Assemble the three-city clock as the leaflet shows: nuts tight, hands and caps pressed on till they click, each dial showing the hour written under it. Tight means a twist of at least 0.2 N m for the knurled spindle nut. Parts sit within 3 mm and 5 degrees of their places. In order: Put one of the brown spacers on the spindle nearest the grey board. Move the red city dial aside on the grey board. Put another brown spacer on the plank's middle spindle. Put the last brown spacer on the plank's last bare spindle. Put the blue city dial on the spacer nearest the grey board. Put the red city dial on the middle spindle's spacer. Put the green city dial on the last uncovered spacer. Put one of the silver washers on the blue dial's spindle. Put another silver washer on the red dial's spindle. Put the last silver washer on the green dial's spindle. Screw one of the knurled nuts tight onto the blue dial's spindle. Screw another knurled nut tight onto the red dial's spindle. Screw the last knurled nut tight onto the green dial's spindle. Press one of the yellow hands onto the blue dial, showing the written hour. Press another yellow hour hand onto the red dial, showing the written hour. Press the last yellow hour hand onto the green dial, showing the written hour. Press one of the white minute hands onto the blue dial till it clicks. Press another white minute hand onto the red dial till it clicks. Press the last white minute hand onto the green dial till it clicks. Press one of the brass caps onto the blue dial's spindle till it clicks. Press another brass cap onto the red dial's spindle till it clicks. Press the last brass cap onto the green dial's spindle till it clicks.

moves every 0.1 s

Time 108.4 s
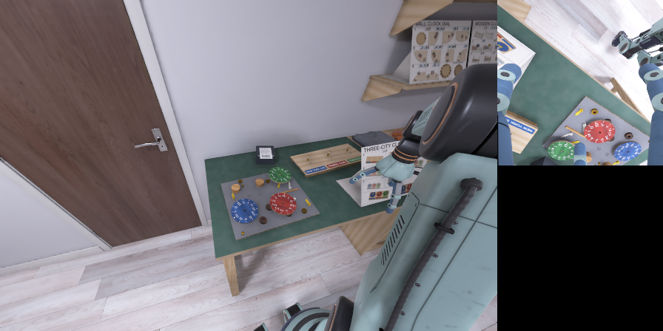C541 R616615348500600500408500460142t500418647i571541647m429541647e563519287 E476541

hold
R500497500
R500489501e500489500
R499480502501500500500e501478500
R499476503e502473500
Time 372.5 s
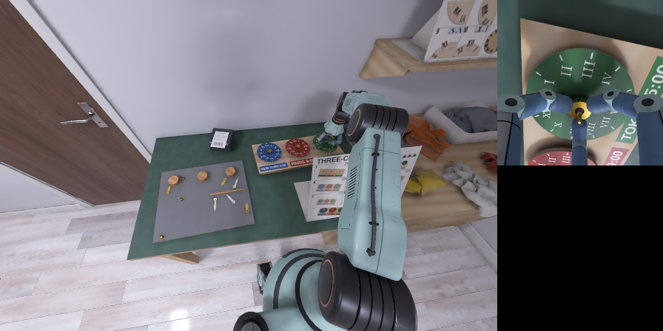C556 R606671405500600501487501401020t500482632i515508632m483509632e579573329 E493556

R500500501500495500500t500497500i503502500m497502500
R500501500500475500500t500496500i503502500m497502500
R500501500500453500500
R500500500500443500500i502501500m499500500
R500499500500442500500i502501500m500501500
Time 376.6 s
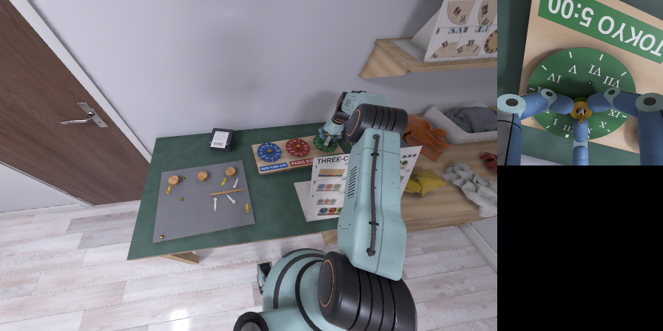C556 R606671405500600500400500510020t500483631i517508632m484510632e579573329 E493556

R500500501500558500500
R500500501500559500500t500503498
R500501501500558500500i490499495
R501501501500559500500
R501501501500559501500
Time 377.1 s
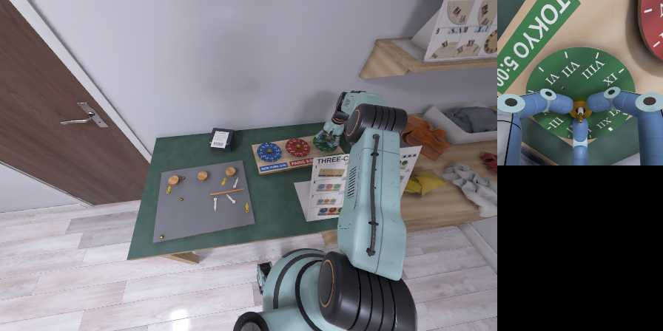C556 R606671405501600500464500593020t500482632i517507632m485509632e579574329 E493556

R501501501500558501500
R501501501499559500500
R501501500499559500500
R501501500500559500500
R501501500500559500500
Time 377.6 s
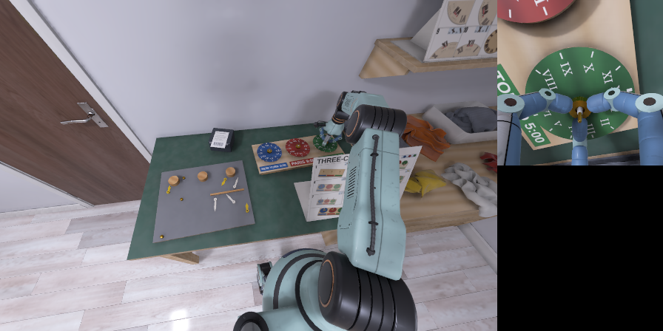C556 R606671405500600499568500573020t500482632i516508632m485508632e579574329 E493556

R501501500500558500500
R501501501500558500500
R501501501500558500500
R501501500500559500500
R501501500500558500500
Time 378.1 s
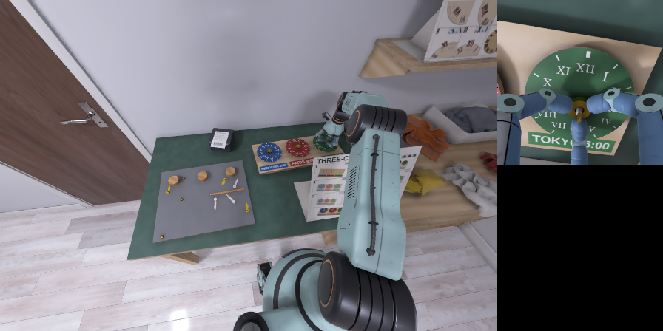C556 R606671405500600500596500472020t500482632i515508632m484508632e579574329 E493556

R501501500500559500500
R501501500499559500500
R501501501499559500500
R501501501500558500500i493498496m507497496
R501501500500555500500
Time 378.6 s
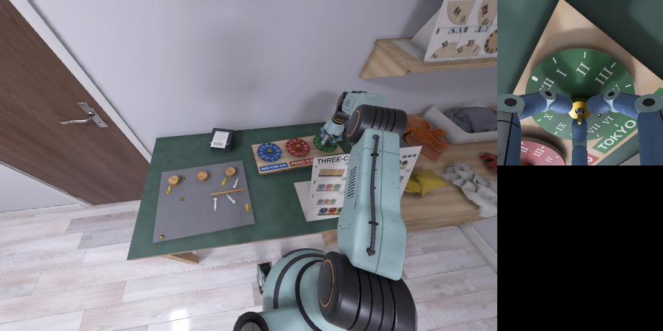C556 R606671405500600500517500401020t500482632i515509631m484509632e579574329 E493556

R500501500500534500500
R500501500500512500500
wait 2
Rt500502499i496499498m504498498
Rt500501500i499500500m501500500
R501501500500499500500t500498500i502501500m498501500
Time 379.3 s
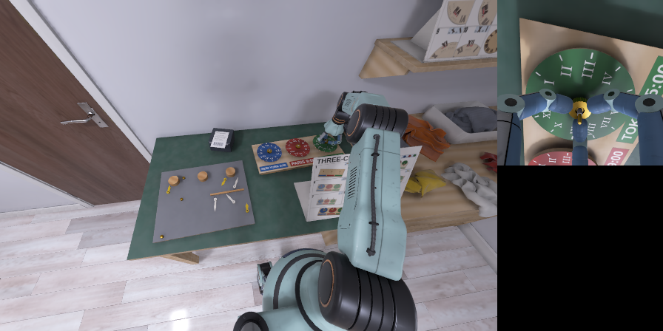C556 R606671405500600500486500401020t500482632i515509632m484509632e579574329 E493556

R501501500500495500500t500496500i504502500m497502500
R500501500500474500500i503502500
R500500501500453500500
R500500501500443500500
R500500500500442500500t500499501i501501501m499500500
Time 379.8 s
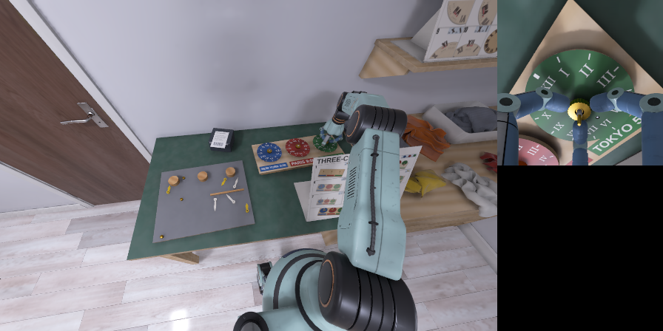C556 R606672405500600500545500411027t500478632i518511632m481511633e579575329 E493556

R500500500501442500500
R500500500501442500500i501501501
R500500500500441500500
R500500500500441500500i501500500
R500500500500442500500
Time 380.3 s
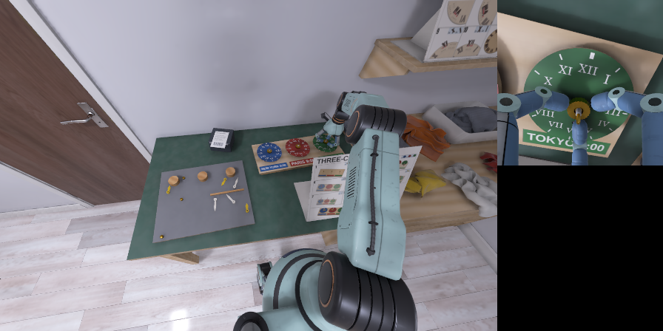C556 R606672405500600500600500501029t500477633i519511633m480511633e579575329 E493556

R500500500500441500500
R500500500500441500500
R500500500500441500500
R500500500500441500500
R500500500500440500500
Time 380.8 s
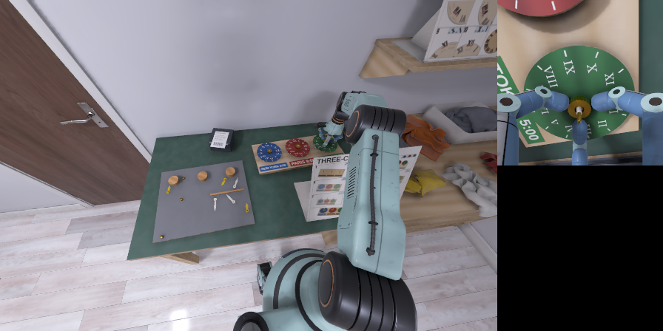C556 R606672405500600500542500591030t500477633i520511632m480511633e579574329 E493556

R500500500500442500500
R500500500500441500500
R500500500500441500500
R500500500500442500500
R500500500500441500500
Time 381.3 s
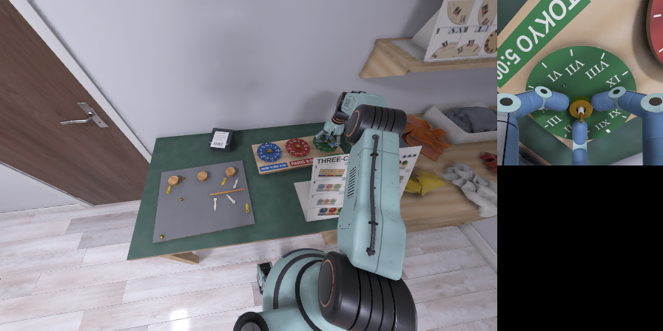C556 R606672405500600500438500578030t500477633i520511632m480511633e579574329 E493556

R500500500500441500500
R500500500500441500500
R500500500500441500500
R500500500500440500500
R500500500501442500500
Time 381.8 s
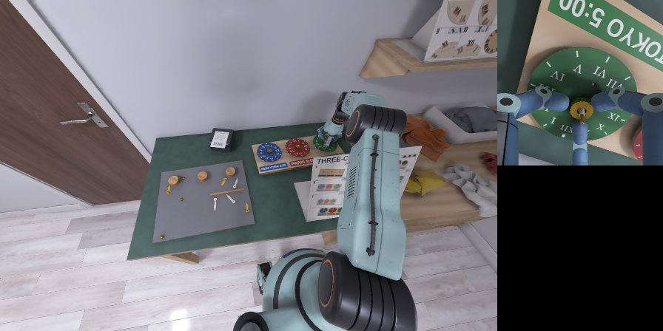C556 R606672405500600500403500478030t500477633i520511632m480511633e579574329 E493556

R500500500501441500500
R500500499500445500500
R500500500500466500500
R500500500500488500500
hold
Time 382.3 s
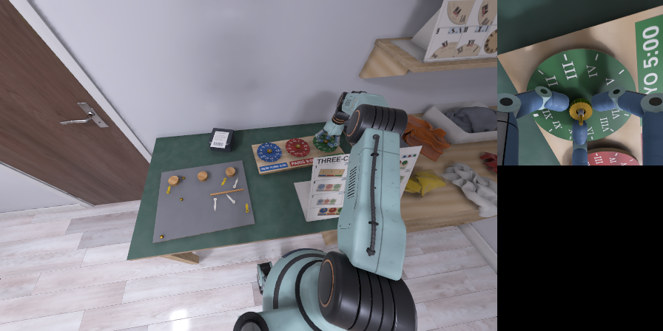C556 R606672405500600500444500417030t500477633i520511632m480511633e579574329 E493556

hold
R500500500500501500500t500505500i496498500m504498500
R500500500500502500500
R500500500500502500500t500505500i496498500m504498500
R500500500500507500500t500504500i496498500m500501500
R500500500500527500500t500500499i498499499m502499499
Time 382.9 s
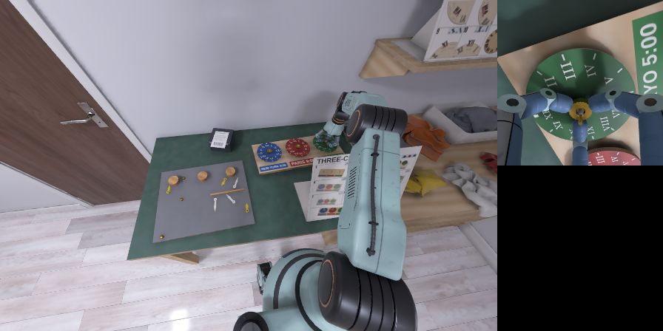C556 R606671405500600500439500420022t500482633i517509633m483510633e579574329 E493556

R500500500500547500500t500501498i496498497m505496497
R500500500500557500500t500502497i494497495m507495495
R500500500500559500500t500503498
R500500501500558500500t500503498i493498496m506495496
R501500501499558500500m506495496
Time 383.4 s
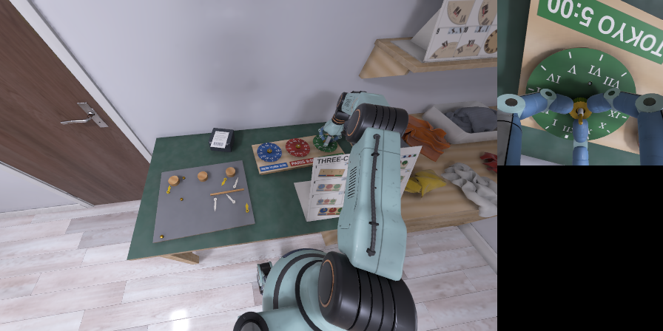C556 R606671405500600501400500509020t500483631i516508632m484509632e579573329 E493556

R501500501499559500500t500503498
R501500501500560500500i492497496
R501500501500559500500
R501501501500558500500
R501501501500559500500m505496497
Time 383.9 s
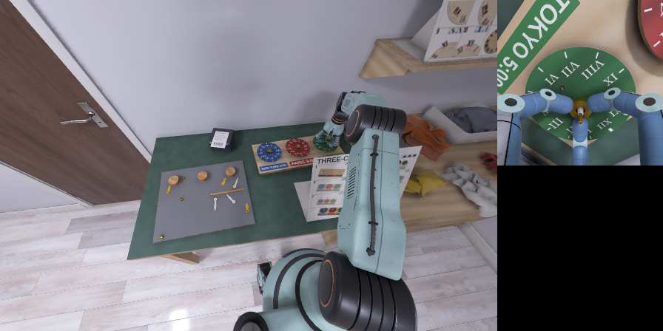C556 R606671405501600500465500594020t500482631i516508632m485509632e579574329 E493556

R501501500500559500500
R501501500500559500500
R501501501500559500500
R501501501500559501500
R501501500500558501500
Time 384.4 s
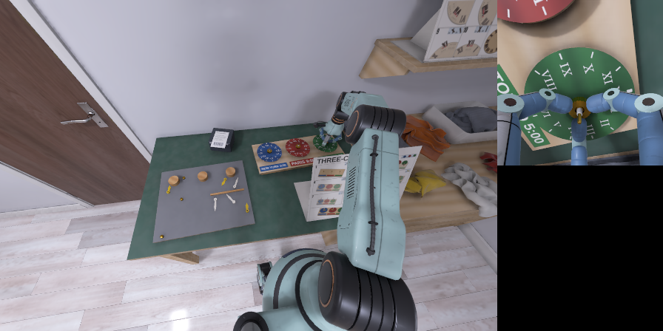C556 R606672405500600500568500573020t500482631i515508632m484508632e579575329 E493556

R501501500500559500500
R501501500500559500500
R501501500500559500500
R501501500499559500500
R501501500499558500500
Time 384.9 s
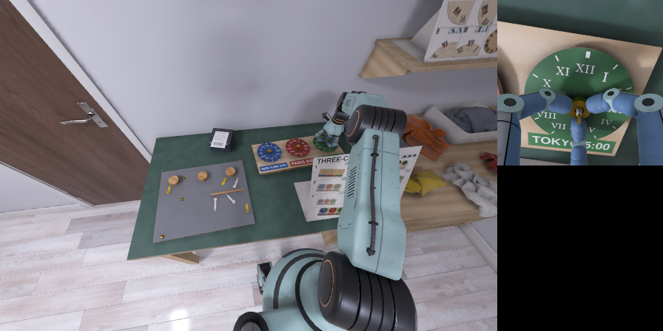C556 R606672405500600500596500471020t500482631i515508632m484507632e579575329 E493556

R501501500500559500500
R501501500500559500500
R500501500500558500500
R500501500500558500500
R500501501500555500500
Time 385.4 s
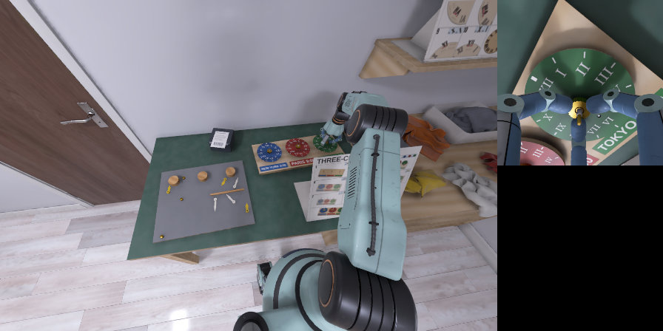C556 R606672405499600501516501401020t500482631i515508632m483507632e579574329 E493556

R501501501499535500500
hold
Ri495496496m507497497
hold
R500500500500500500500
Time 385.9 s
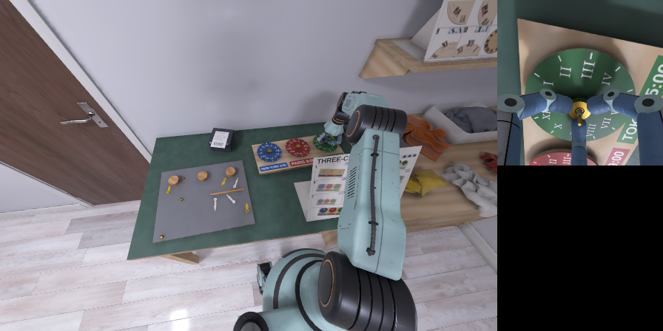C556 R606672405500600500485500401019t500482631i515508632m483508632e580574329 E493556

hold
Rm507498496
hold
Rt500503499m506498497
Rt500501500i498498499m503499499
R501501501500499500500t500499500i501500500m499500500
Rt500497500i503502500m497501500
R500501500500497500500t500496500i503502500m497502500
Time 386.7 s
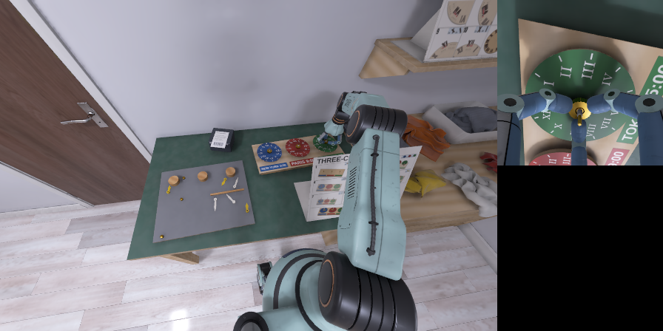C556 R606672405500600500486500401022t500481632i516509632m482509632e580574329 E493556

R500501500500479500500
R500500500501456500500
R500500500501444500500i502501500
R500500500500441500500t500499501m500501500
R500500500500442500500i502501501
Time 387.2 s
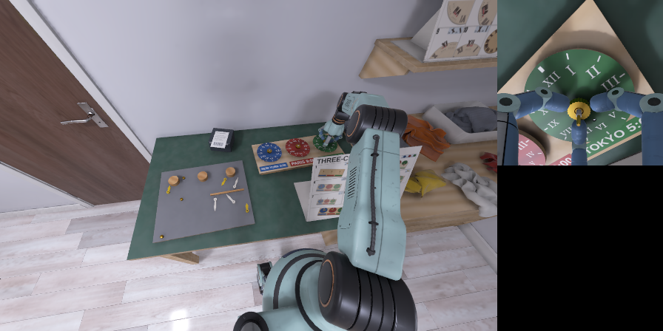C556 R606672405500600500560500420028t500478632i519511632m480510632e579575329 E493556

R500500500500442500500m500501500
R500500500500441500500
R500500500500441500500
R500500500501441500500
R500500500501442500500
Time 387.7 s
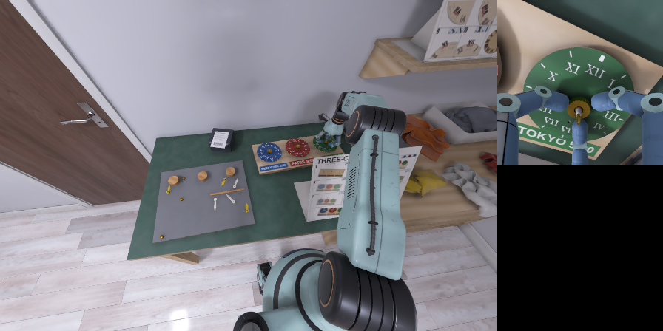C556 R606672405500600500598500518030t500477633i520511633m480511632e579574329 E493556

R500500500500441500500
R500500500500441500500
R500500500500442500500
R500500500500441500500
R500500500500441500500
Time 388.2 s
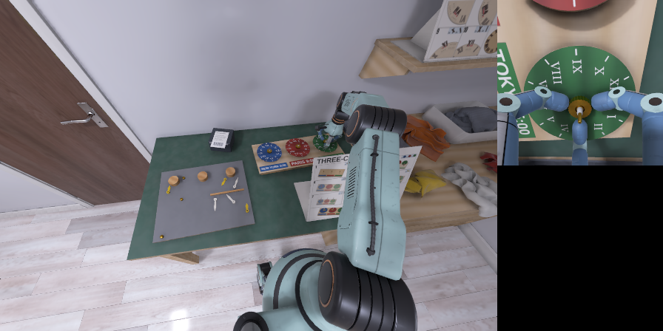C556 R606672405500600500527500596030t500477633i520511633m480511632e579574329 E493556

R500500500500441500500
R500500500500441500500
R500500500500442500500
R500500500500442500500
R500500500500441500500
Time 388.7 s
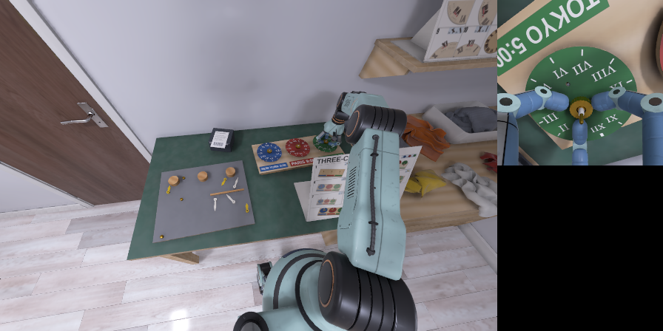C556 R606672405500600500425500567030t500477633i520511633m480511632e579574329 E493556

R500500500500440500500
R500500500501441500500
R500500500501442500500
R500500500500442500500
R500500500500441500500
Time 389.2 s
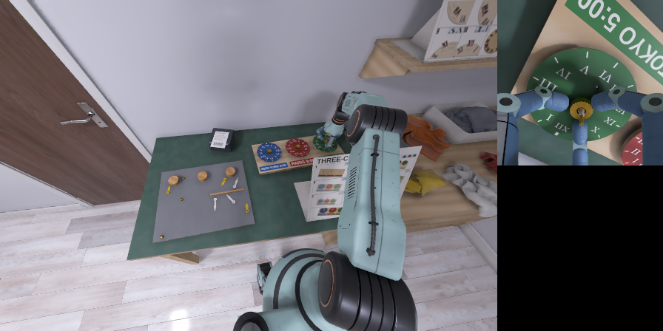C556 R606672405500600500408500461030t500477633i520511633m480511632e579574329 E493556

R500500500501443500500
R500500500501461500500
hold
R500500500500498500500
hold
Rt500504500i497498500m503499500
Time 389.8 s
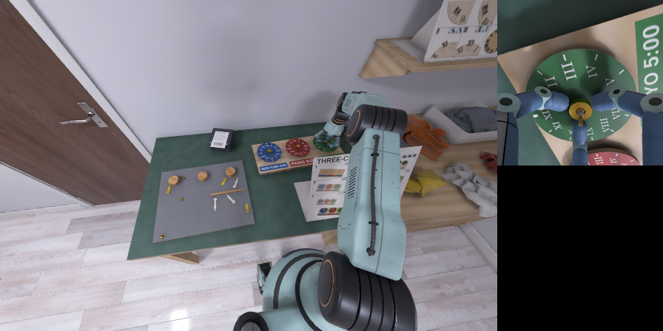C556 R606672405500600500443500418030t500477633i520511633m480511632e579574329 E493556

Rt500505500i495497500m504498500
Rt500505500m504498500
R500500500500502500500t500504500i495497500m502499500
R500500500500505500500t500499500i499499499
R500501500500522500500t500500498i496498497m504498497
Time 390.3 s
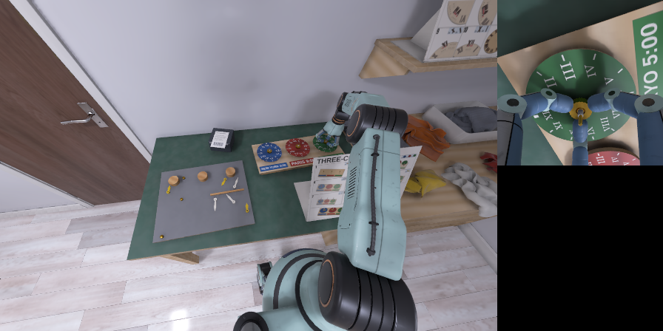C556 R606672405500600501440500420022t500482633i516509634m483510633e579574329 E493556

R500501500500544500500t500503497i493497495m507496495
R500500500499556500500t500504497i492497495m507495495
R500500501499558500500t500504498m507494496
R500500501500559500500
R501500501500559500500
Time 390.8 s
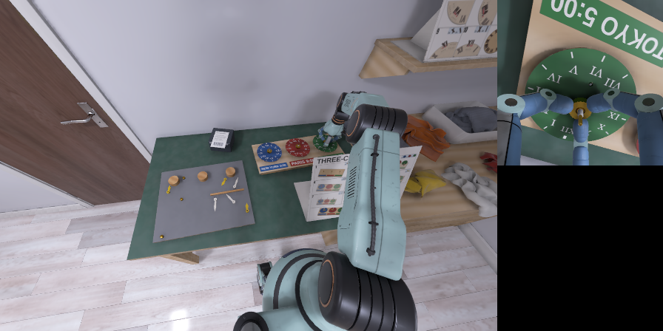C556 R606672405500600500400500506020t500483631i516508632m484510632e579574329 E493556

R501500501499558500500m506495496
R501500501499559500500i492497495
R501501501500559500500
R501501501500558500500
R501501501500558500500
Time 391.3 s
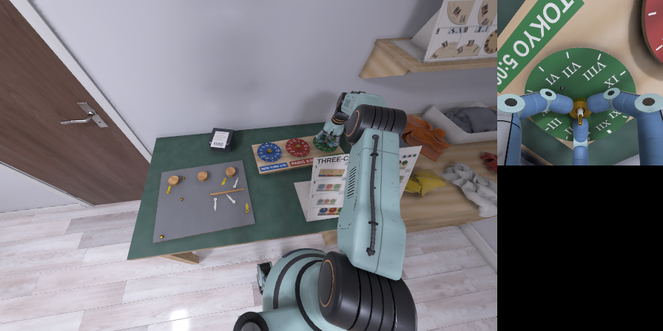C556 R606672405500600500461500592020t500482631i516508632m485509632e579574330 E493556

R501501501500559500500
R501500500500558500500
R501501500500559500500
R502501500500559500500
R502501500500558500500
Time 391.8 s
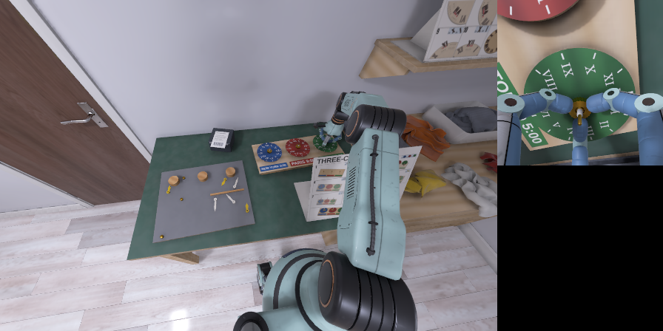C556 R606672405500600500566500575020t500482632i516508632m485509632e579574329 E493556

R501501500500558501500
R501501500500558501500
R501501500499559500500
R501501500499559500500
R501501500500559500500
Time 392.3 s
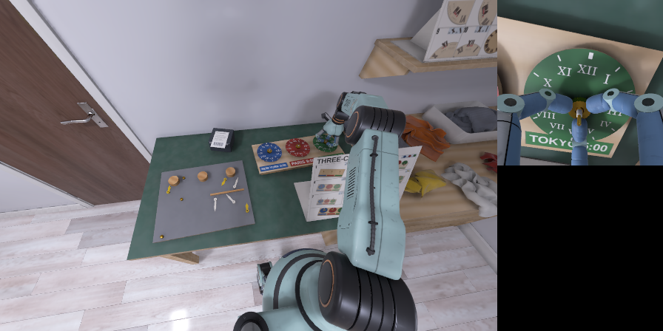C556 R606672405499600499597501475020t500482632i515508632m484508632e580575329 E493556

R501501500500559500500
R500501500500558500500
R500501500500558500500
R500501500499559500500
R500500500499557500500
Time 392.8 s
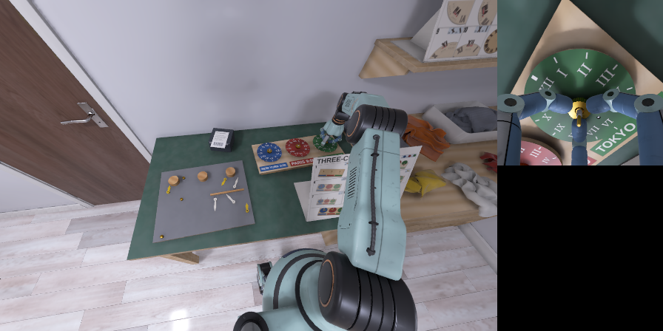C556 R606672405499600500520500402019t500482632i515508632m484508632e580574329 E493556

R500500500500538500500
R500500500500515500500
hold
Ri494497497m507495496
Ri495498497m506496496
Rt500501500i498499499m502498499
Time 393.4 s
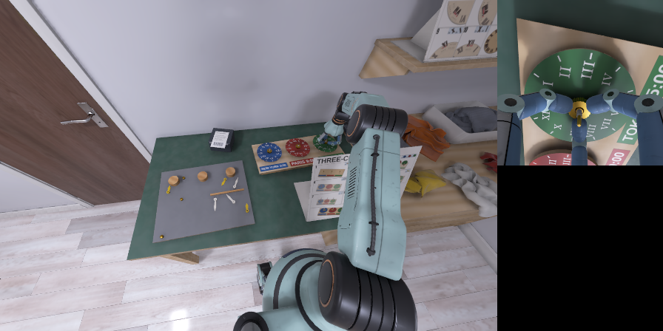C556 R606672405499600500485500401019t500482632i515508632m484508632e579574329 E493556

R500501501500499500500t500499500i501500500m499500500
Rt500497500i503501500m498502500
R500501500500497500500t500496500i503502500m497502500
R500501500500481500500
R500500500500460499500i502501500
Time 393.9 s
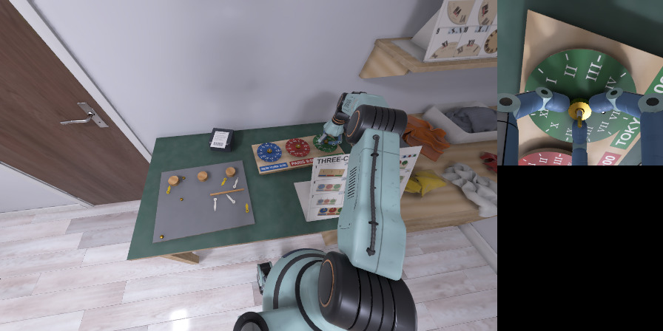C556 R606672405500600500507500400027t500478632i518510632m481510632e579574329 E493556

R500500500500448500500i502501500
R500500500500446500500m500501500
R501500500500446500500t500499501i501501501
R500500500500446500500
R500500500500446500500
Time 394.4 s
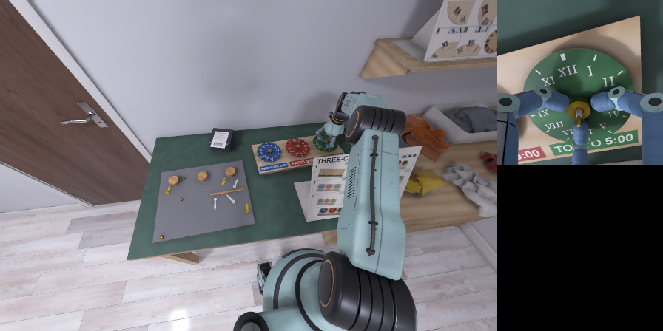C556 R606672405500600500589500454030t500477633i520511633m481511632e579575329 E493556

R500500500501445500500
R500500500500445501500
R500500500500446500500
R500500500500447500500
R500500500500446500500
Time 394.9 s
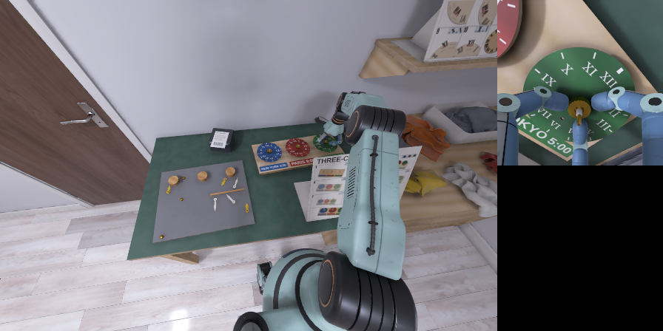C556 R606672405500600499585500552030t500477633i520511633m481511632e579575329 E493556

R500500500500446500500
R500500500500445500500
R500500500500446500500
R500500500500446500500
R500500500500445500500
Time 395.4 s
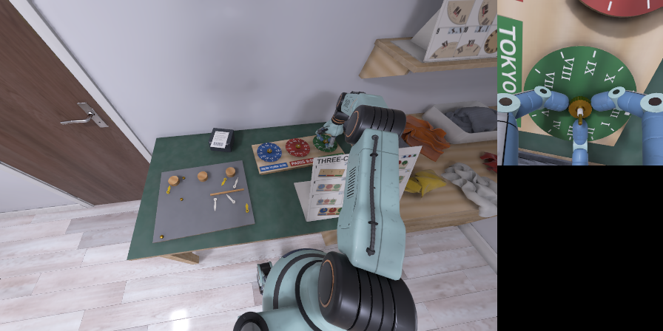C556 R606672405501600500499500600030t500477633i520511633m481511632e579575329 E493556

R500500500500445500500
R500500500500446500500
R500500500500446500500
R500500500500445500500
R500500500500448500500
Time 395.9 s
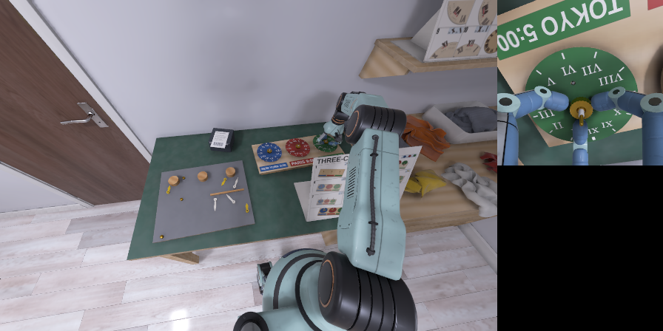C556 R606672405501600500413500550030t500477633i520511633m481511632e579575329 E493556

R500500500500464500500
R500500500500486500500
hold
hold
R500500500500501500500t500504500i497498500m503498500
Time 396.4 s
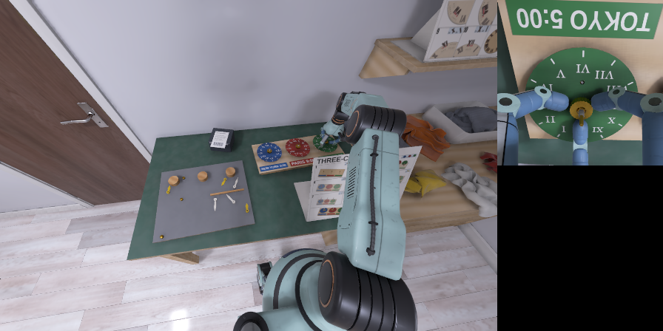C556 R606672405500600500405500530029t500477633i520511633m481511632e579574329 E493556

Rt500505500i495497500m504498500
R500500500500502500500t500505500m504498500
R500500500500507500500t500504500i500500499m504497500
R500500500500525500500t500499500i498499499m501499500
R500500500500542500500t500506495i488494492m510494493
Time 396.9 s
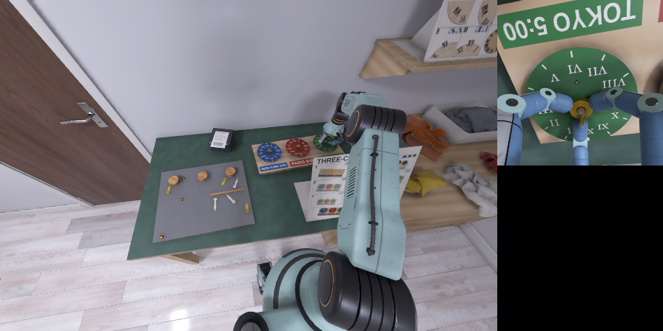C556 R606672405500600500416500554022t500481633i518509633m484510633e579574329 E493556

R500501500500550500500t500512491i480489485m518490485
R500501500500552500500t500517487i475487478m523487478
R501501500500552500500t500517488m522486479
R500501500500552500500i475488479
R500501501500553500500
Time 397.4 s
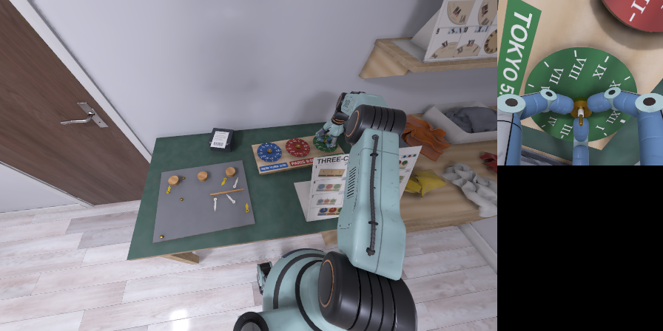C556 R606672405501600500498500600019t500483631i517508632m486509632e579574329 E493556

R500501501500552500500
R501501501500552500500
R501501501500549500500
R501501501500538500500
R501501501500524500500
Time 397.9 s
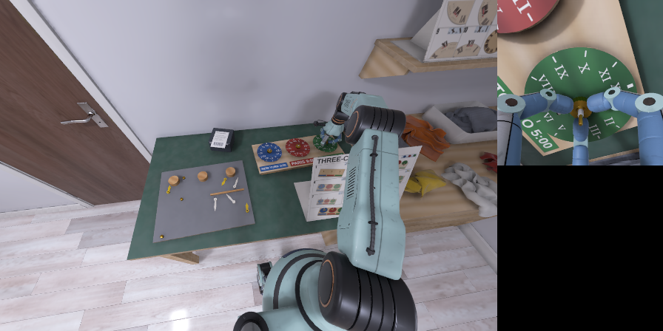C556 R606672405500600499573501568019t500483632i517508632m486509632e579575330 E493556

R501500501500518500500
R501500501500517500500
R501501501500516500500
R501501501500516500500
R501500501500517500500
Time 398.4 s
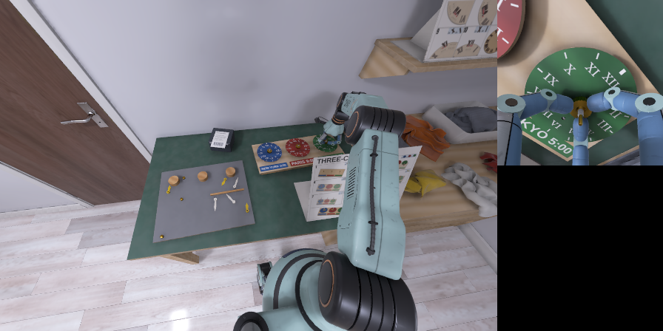C556 R606672405499600499591501541019t500483632i517508632m486509632e579575330 E493556

R501500501500517499500
R501500501500516499500
R501500501500516500500
R501501501500517500500
R501501501500516500500i474489479m521485479
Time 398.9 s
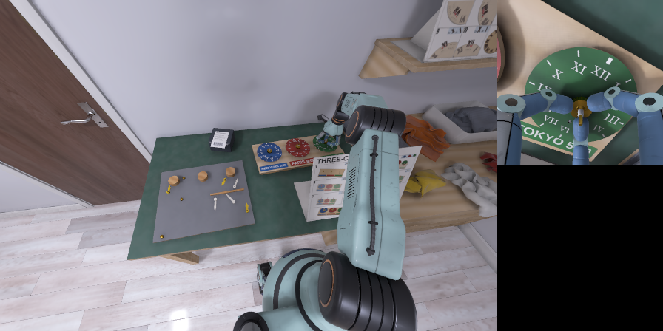C556 R606672405499600499599501512019t500483632i517508632m486509632e579575330 E493556

R501500501500512500500
R501500501500508500500
R501501501500507499500
R501501501500506499500
R501500501500506500500
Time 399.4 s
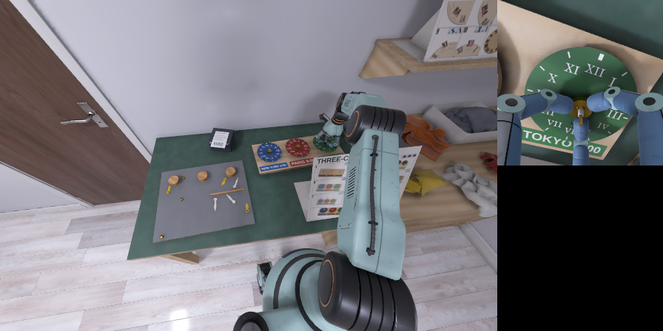C556 R606672405500600500600500498019t500483632i517508632m486510632e579575330 E493556

R502500501500506500500
R500500500500498500500
hold
R500501500
Ri474490480m521484479
hold
